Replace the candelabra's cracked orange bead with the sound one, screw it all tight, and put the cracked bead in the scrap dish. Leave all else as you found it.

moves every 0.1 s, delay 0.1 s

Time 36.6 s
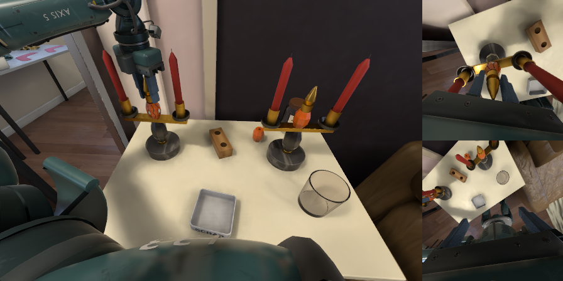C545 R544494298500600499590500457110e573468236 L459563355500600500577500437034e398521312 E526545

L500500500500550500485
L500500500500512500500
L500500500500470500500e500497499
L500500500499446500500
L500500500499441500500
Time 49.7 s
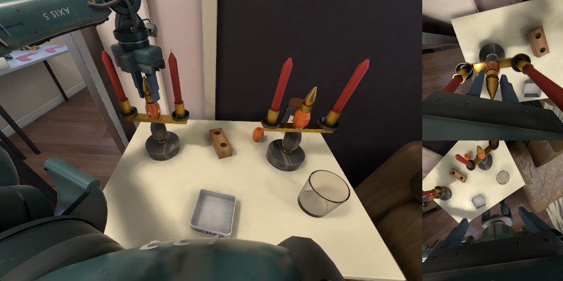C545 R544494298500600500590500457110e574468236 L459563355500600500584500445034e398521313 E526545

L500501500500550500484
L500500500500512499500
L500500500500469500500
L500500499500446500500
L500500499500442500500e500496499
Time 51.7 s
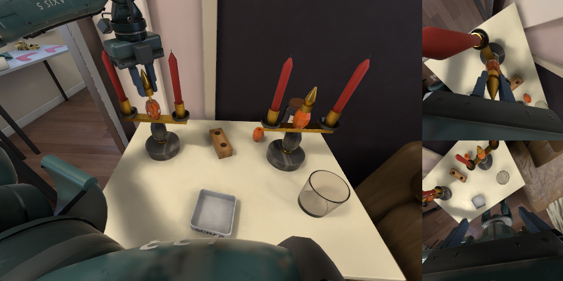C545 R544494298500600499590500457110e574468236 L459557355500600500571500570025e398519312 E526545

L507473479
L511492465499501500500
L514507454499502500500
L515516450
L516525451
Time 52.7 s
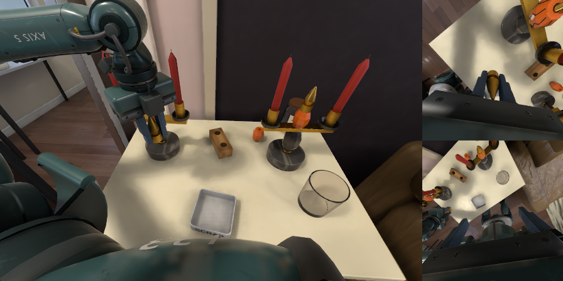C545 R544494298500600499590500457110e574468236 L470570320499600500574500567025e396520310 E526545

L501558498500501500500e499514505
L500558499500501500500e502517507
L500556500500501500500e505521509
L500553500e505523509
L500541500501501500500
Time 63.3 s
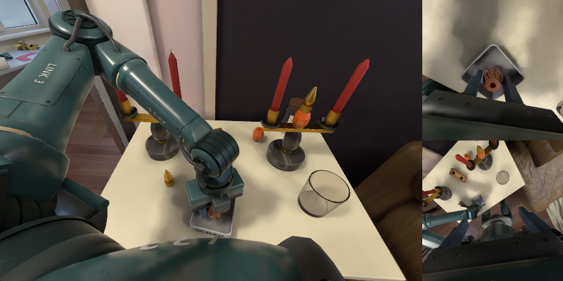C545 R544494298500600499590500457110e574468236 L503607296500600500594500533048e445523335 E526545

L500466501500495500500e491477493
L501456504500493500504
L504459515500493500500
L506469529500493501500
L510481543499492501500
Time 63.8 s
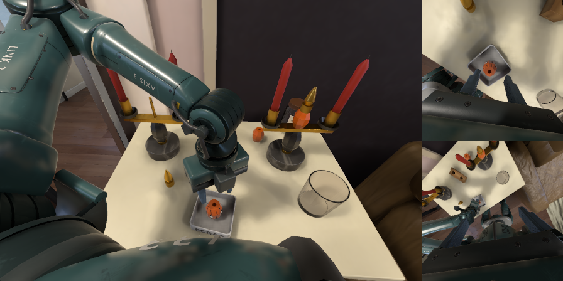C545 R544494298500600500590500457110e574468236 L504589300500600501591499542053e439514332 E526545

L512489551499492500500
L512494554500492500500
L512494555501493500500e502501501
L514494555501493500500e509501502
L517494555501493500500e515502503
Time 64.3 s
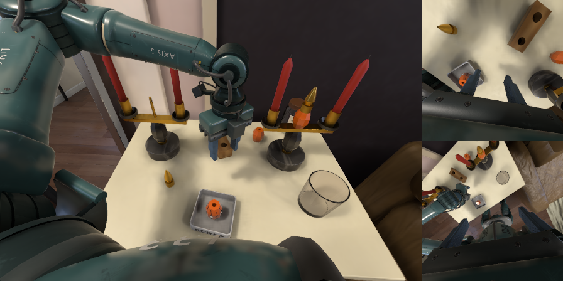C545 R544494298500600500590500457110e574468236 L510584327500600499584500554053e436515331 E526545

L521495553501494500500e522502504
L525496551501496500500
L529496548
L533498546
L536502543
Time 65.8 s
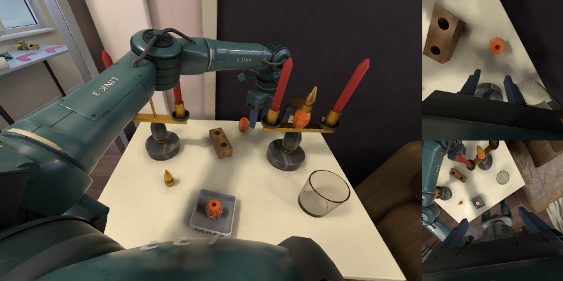C545 R544494298500600500590500457110e573468236 L542595367500600500579500561053e476530332 E526545

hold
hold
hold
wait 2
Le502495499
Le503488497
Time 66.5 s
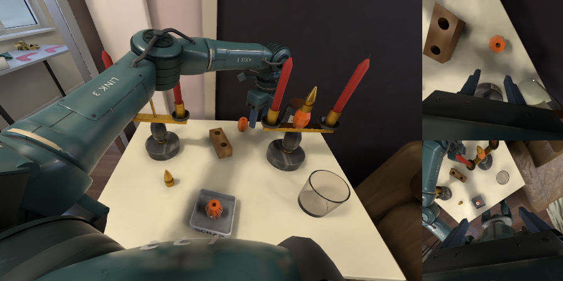C545 R544494298500600499590500457110e573468236 L542595368500600500579500561053e476530332 E526545

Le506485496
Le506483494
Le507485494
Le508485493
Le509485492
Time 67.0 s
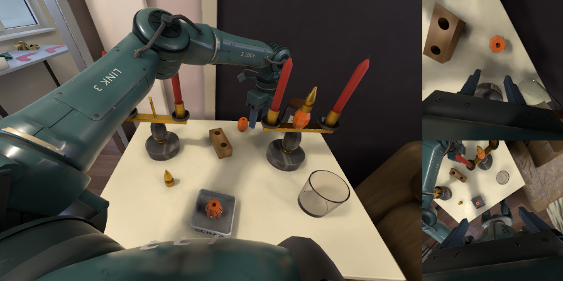C545 R544494298500600500590500457110e574468236 L542595368500600500579500561053e479523330 E526545

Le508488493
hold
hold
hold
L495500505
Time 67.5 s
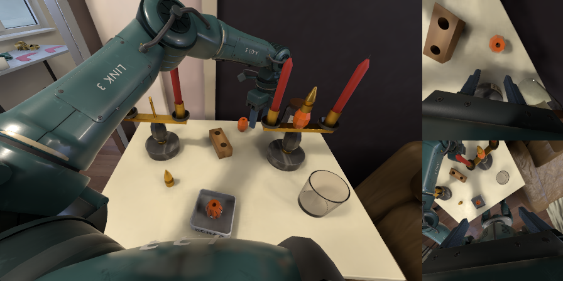C545 R544494298500600499590500457110e574468236 L542595368500600500579500561053e482518327 E526545

L490500511e490508506
L482501521e485514509
L477502527e484516509
L479501524e488515508
L486500516
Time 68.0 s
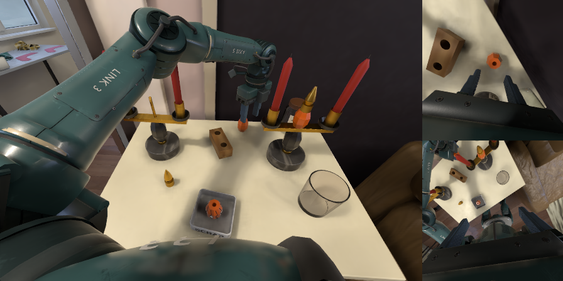C545 R544494298500600499590500457110e574468236 L534595376500600500579500561053e477523330 E526545

L494500508
L498500503
hold
hold
L500506500
L500513500
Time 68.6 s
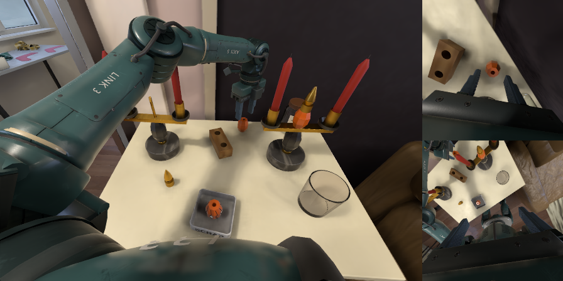C545 R544494298500600500590500457110e574468236 L532595379500600500579500561053e476525332 E526545

L500523500
L500529500
L501526499
L500518499
L500509500
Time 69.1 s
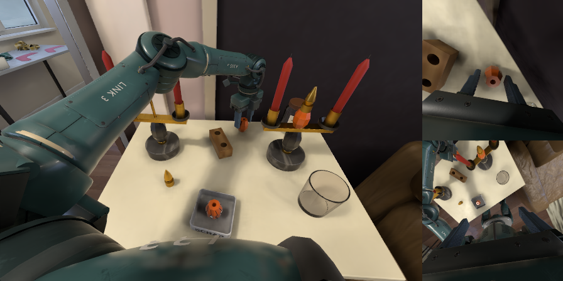C545 R544494298500600499590500457110e574468236 L532606379500600500579500561053e477531332 E526545

hold
hold
L500500500500500499480
hold
hold
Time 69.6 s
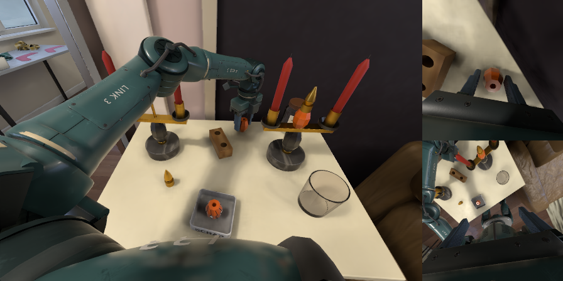C545 R544494298500600500590500457110e573468236 L532609379500600500579500561048e477533332 E526545

hold
hold
hold
L500492500500500500494
L500482500
L500466500
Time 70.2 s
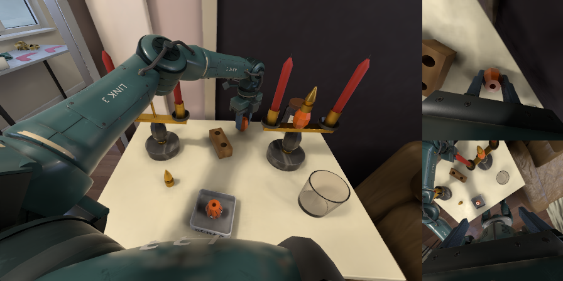C545 R544494298500600499590500457110e574468236 L532607379501600500579500561038e476532332 E526545

L499454500
L497447499
L493447496500501500500
L485448494
L478449492
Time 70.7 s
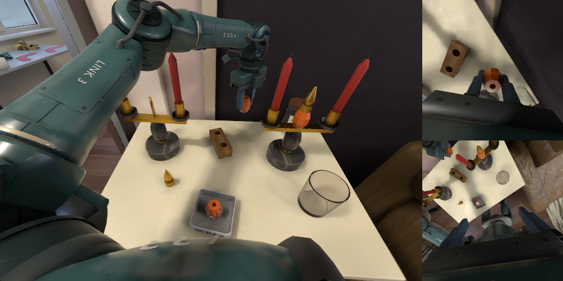C545 R544494298500600499590500457110e573468236 L529582379501600501580499560038e472519331 E526545

L474451491499501500500
L473452491
L472453491
L472453491500501501500
L473453490
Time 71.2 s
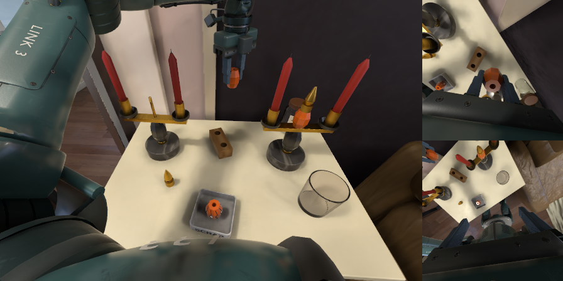C545 R544494298500600499590500457110e574468236 L516557374501600500580499560038e457505329 E526545

L473453490
L472453491
L471455490500501500500
L467459489
L462464487
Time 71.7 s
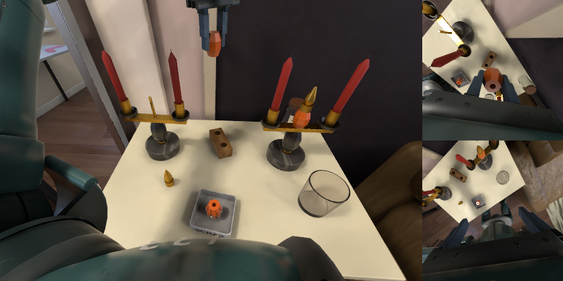C545 R544494298500600499590500457110e574468236 L501533369500600501581499558038e445495323 E526545

L456472485499501500500
L452480483
L449490483e455501483
L449498483
L451511483500501500500
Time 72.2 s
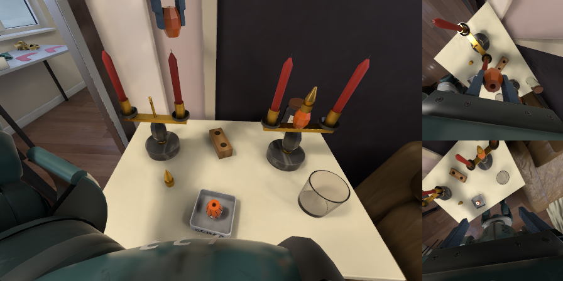C545 R544494298500600499590500457110e574468236 L477522361501600500582499558038e425492315 E526545

L456522485
L467535489
L480542494499501501500
L492537497
L498524499
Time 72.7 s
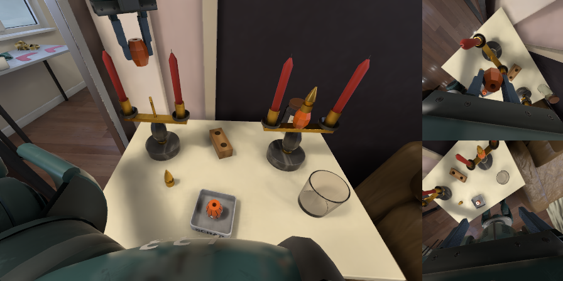C545 R544494298500600499590500457110e574468236 L459537355500600500583500556038e404504310 E526545

L501511500
hold
L500500500
hold
L500500500
L500507500
L500516500
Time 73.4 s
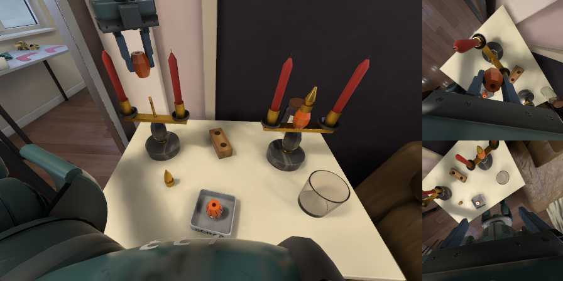C545 R544494298500600499590500457110e574468236 L459542355500600500583500556038e402507310 E526545

L499526500e494508499
L499532501
L499528501
L500521500e496515503
L500516500
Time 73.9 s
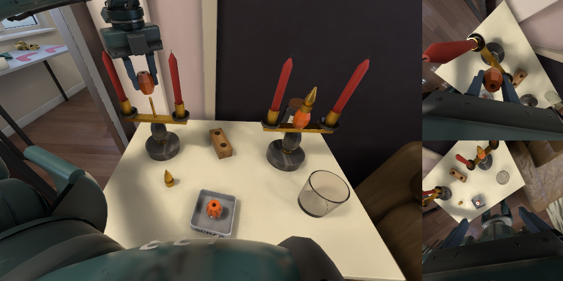C545 R544494298500600500590500457110e574468236 L459555355500600500583500556038e400512310 E526545

L500516500
L500520500
L500527500
L500529500e496515502
L500526500
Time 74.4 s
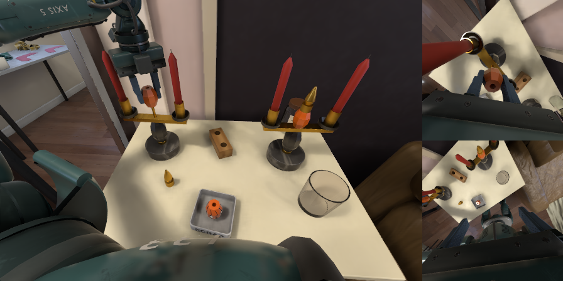C545 R544494298500600500590500457110e574468236 L459565355500600500583500556038e398517311 E526545

L500519500
L500511500
L500505500
hold
hold
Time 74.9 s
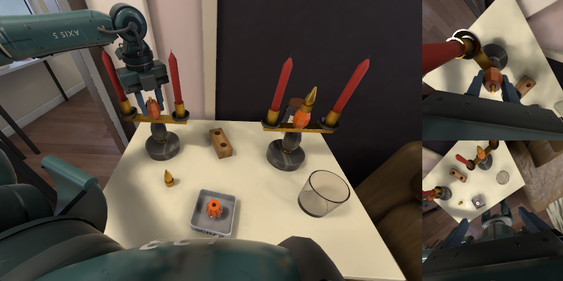C545 R544494298500600500590500457110e574468236 L459574355500600500583500556038e397521312 E526545

L500501500500500500515
L500500500
hold
hold
hold
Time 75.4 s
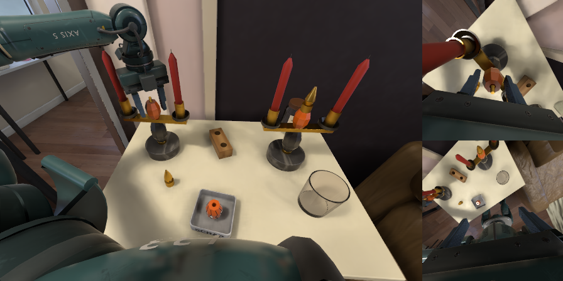C545 R544494298500600500590500457110e574468236 L459574355500600500583500556053e397521312 E526545

hold
L500495500
L500487500
L500474500500499500500
L500459500500498500500
L498453495
L496457485500498500500
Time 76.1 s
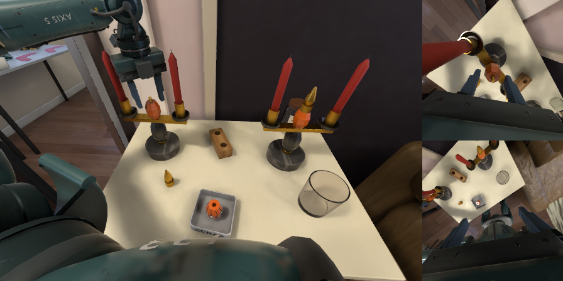C545 R544494298500600499590500457110e574468236 L459564355500600500582500557053e398519311 E526545

L493471472500498500493e490497488
L490486457500498500500
L493505451500498500500
L501521452500498500500
L512534461499498500500
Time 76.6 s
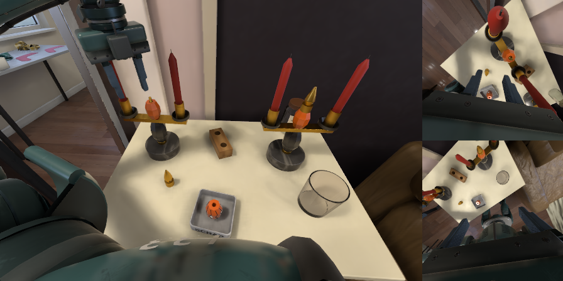C545 R544494298500600499590500457110e574468236 L455552339501600501580499560046e392521305 E526545

L520542470499498500500
L525546477499498500500
L526547479499498500500e511493511
L523547482499498500500e512496514
L518548486500498500500e511503515
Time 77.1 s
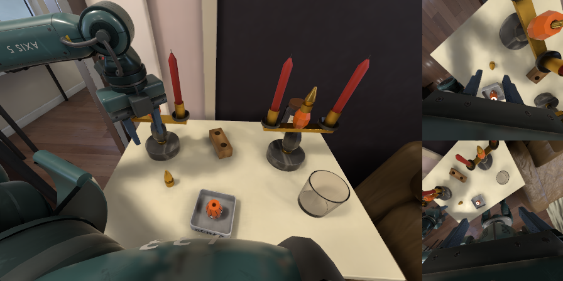C545 R544494298500600499590500457110e574468236 L465573323500600500578500563046e392524306 E526545

L511543491e509510513
L505533496500499499500e504511507
L502518499e501509503
L500508500
hold
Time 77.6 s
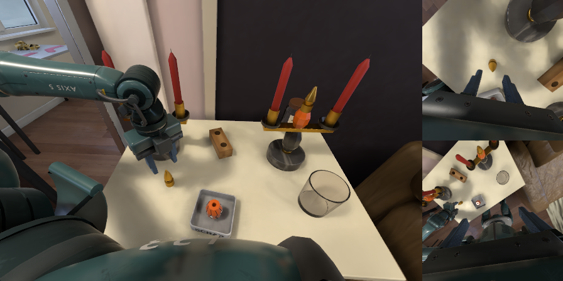C545 R544494298500600499590499457110e574468236 L470592319500600500576500565046e396527312 E526545

L500500500
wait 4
L501500500
hold
hold
hold
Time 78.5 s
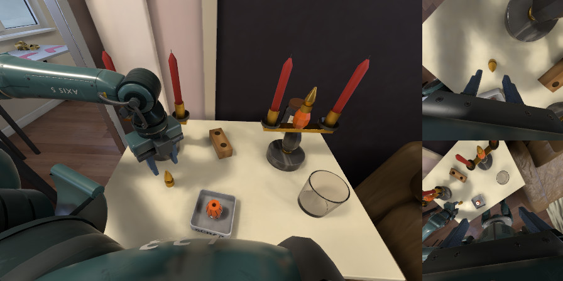C545 R544494298500600500590500457110e574468236 L471592319501600500576499565046e396527312 E526545

L499506500500500500496
L499513500
L499522501
L499529501
L500533500e505512506
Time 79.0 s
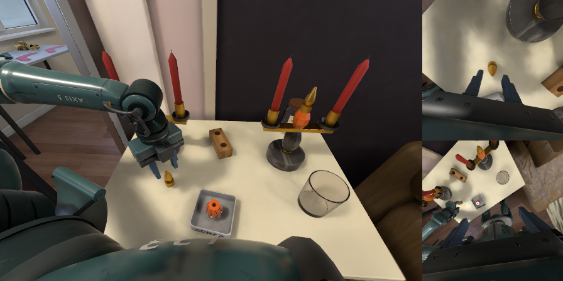C545 R544494298500600500590500457110e574468236 L470599319501600500576500565042e396529313 E526545

L500532500e505512506
L500525500e505509505
L500517500e502506503
L500509500e500505501
hold
